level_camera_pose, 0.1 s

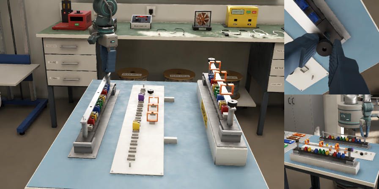R -141 398 1253, -1 100 0, -51 0 86, 22. Base. Camera 504, 0 38 93, 100 -1 0
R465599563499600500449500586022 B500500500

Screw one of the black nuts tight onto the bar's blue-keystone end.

R466600564499600500497500600018
